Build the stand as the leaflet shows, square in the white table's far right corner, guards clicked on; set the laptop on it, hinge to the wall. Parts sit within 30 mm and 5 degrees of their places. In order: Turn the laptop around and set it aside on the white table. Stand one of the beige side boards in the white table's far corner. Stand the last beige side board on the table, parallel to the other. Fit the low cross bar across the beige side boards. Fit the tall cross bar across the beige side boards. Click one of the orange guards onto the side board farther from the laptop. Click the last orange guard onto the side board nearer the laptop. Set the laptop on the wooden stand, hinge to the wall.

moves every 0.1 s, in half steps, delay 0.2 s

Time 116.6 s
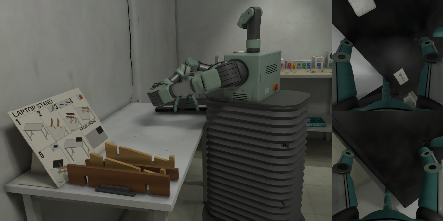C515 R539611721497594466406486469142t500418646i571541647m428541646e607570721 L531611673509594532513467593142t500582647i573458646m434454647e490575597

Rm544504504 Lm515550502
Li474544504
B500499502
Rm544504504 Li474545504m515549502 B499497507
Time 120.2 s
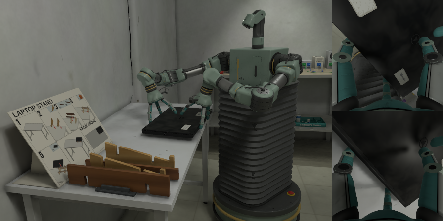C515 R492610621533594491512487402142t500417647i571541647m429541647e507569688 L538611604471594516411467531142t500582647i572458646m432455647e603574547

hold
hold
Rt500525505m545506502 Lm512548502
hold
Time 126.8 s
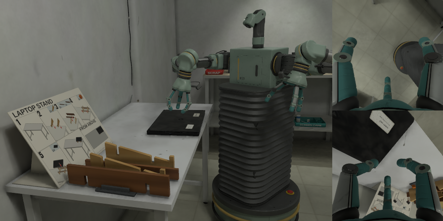C515 R512588576475597503487500401049t500467646i528516647m472516646e521543643 L628581542466594494425477562142t500582647i570459647m429459646e715545541

R507498492500502504500 L526496499497502499500
hold
hold
hold
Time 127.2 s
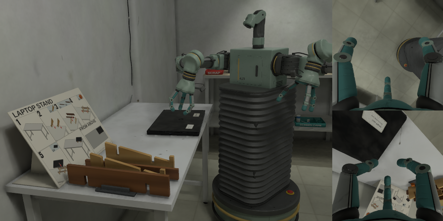C515 R514588572471595504484500401049t500467646i528516647m472516646e525543639 L638581540467594492427479565142t500582647i570459647m429459646e725546549

hold
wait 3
L498496505
hold
hold
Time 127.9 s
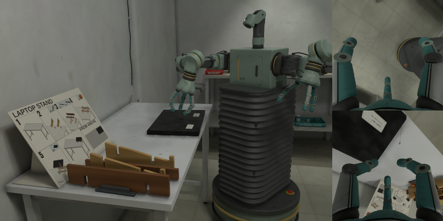C515 R514588572470595505484500401049t500467646i528516647m472516646e525543639 L638581540467594492427480565142t500582647i570459647m429459646e725546549

hold
hold
L501498502 B502501500
B507505498
B514512496
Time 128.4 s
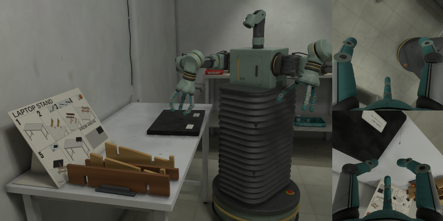C515 R514588572470595505484500401049t500467646i528516647m472516646e525543639 L638581540467594492427480565142t500582647i570459647m429459646e725546549

B522518493
B529524491
B536529489
B542533488
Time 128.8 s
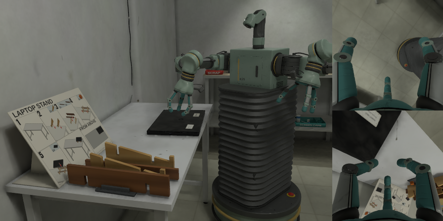C515 R511588565470595505483500401049t500467646i528516647m472516646e524543633 L635581532467594492428480566142t500582647i570459647m429459646e722546542

B547537486
B550540485
B553543484
B556544484
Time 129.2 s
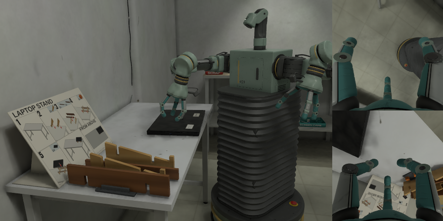C515 R503588547471595506479500402049t500467646i528516647m472516646e518543616 L625581510466594494430480569142t500582647i570459647m429459646e713546518

B557545483
B557545483
B555544483
B553541484
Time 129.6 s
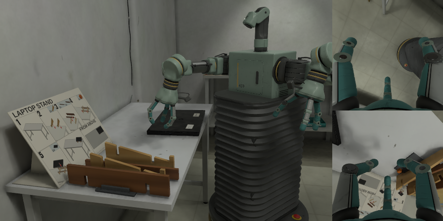C515 R491588525471595508475500403049t500467646i528516647m472516646e510543593 L611581481466594495433480572142t500582647i570459647m429459646e700546486

B549539486
B545536487
B539531488
B533526490
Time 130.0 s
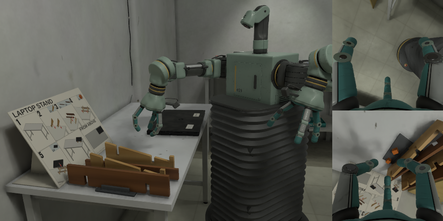C515 R478588504471595509470500405049t500467646i528516647m472516646e500543572 L597581456466594497437480575142t500582647i570459647m429459646e685546455

B526521492
B519516494
B511509497
hold
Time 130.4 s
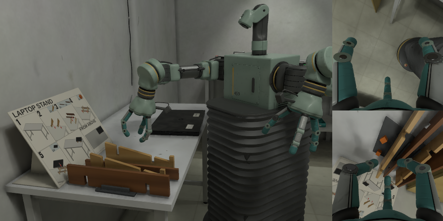C515 R470588493472595510468500405049t500467646i528516647m472516646e493543558 L587581440466594498439480576142t500582647i570459647m429459646e675546436

hold
hold
hold
hold
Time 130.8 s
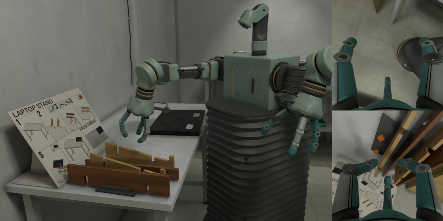C515 R470588491471595509467500405049t500467646i528516647m472516646e492542556 L587581439466594498439480577142t500582647i570459647m429459646e673546432

hold
hold
hold
R497516503501500502500t500501500i499499500m501499500
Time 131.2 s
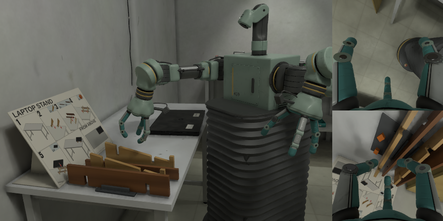C515 R470588491472595510467500405049t500467646i528516647m472516646e492543555 L586581438466594498439480577142t500582647i570459647m429459646e673546432

R495536503502498504500t500504500i496498500m504498500
R492556502503498505500
R492562502501498506500t500504500i496498500m504498500
R495562503501498506500t500504500i496497500m504498500
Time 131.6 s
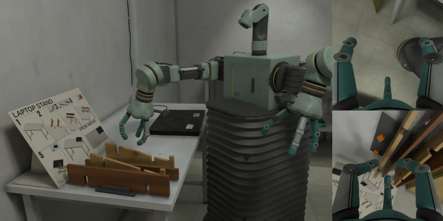C515 R469592491471595510468500405044t500470646i526515647m474515646e492544555 L586581439466594498439480577142t500582647i570459647m429459646e673546432

R495560504t500504500i496497500m504498500
R498556505t500504500i496497500m504498500
R501548506t500504500i496498500m504498500
R503534505t500504500i496498500m504498500
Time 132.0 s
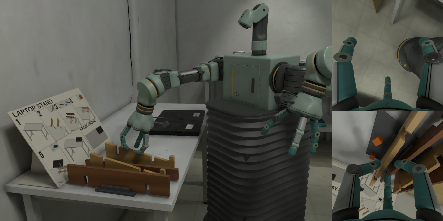C515 R468602491468594511469500405034t500475646i522512647m478513646e492552555 L586581439466594498439480577142t500582647i570459647m429459646e673546432

Rt500504500i496498500m504497500
Rt500504500i496498500m504497500
Rt500504500i496498500m504497500
Rt500504500i496498500m504498500
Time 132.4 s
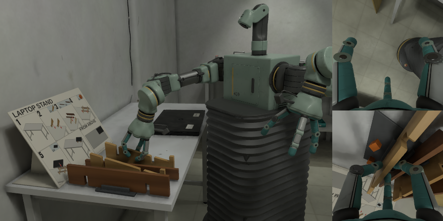C515 R468608491468594511469500405024t500480646i517510647m483510647e492556555 L586581439466594498439480577142t500582647i570459647m429459646e673546432

Rt500504500i495497500m505498500
Rt500499500i495497500m505497500
Ri500499500m505497500
Ri501500499m505496499
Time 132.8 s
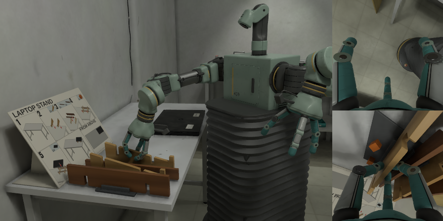C515 R468608491468594510469500405016t500483647i513508647m487508647e492556556 L586581439466594498439480577142t500582647i570459647m429459646e673546432

Rm506496499
hold
Rm503497499
Rt500516492i481489488m519488485
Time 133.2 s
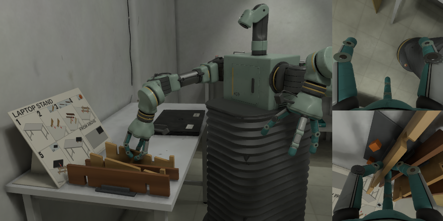C515 R468608491468594510469500405014t500480647i513508646m492506647e492556556 L586581439466594498439480577142t500582647i570459647m429459646e673546432

Rt500530482i466480471m533480467
Rt500537473i462478459m538476453
Ri464479461m536476455
hold
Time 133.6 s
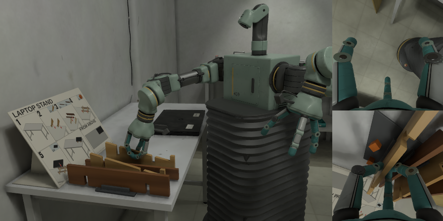C515 R468608491468594511469500405004t500483646i507505643m497505645e492556556 L586581439466594498439480577142t500582647i570459647m429459646e673546432

Rt500534475
hold
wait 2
R502474504
R502450508
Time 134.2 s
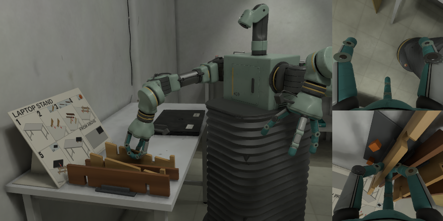C515 R468608491468594510469500405004t500484645i507505643m497505644e492556556 L586581439466594498439480577142t500582647i570459647m429459646e673546432

R498424525
R495416551
R489428586
R486450617e451470608
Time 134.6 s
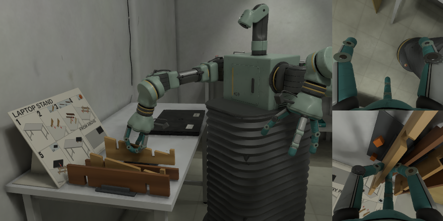C515 R467600493467594510469500405004t500484645i507505643m497505644e491552556 L586581439466594498439480577142t500582647i570459647m429459646e673546432

R485468635
R484476642501498497500
R485478644
R485480644e475488637
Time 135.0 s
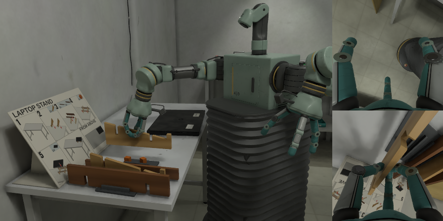C515 R465592510467594510469499405004t500484645i507505643m497505644e484546572 L586581439466594498439480577142t500582647i570459647m429459646e673545432

R485480644e483496635
R485484645
R487482645
R488486646
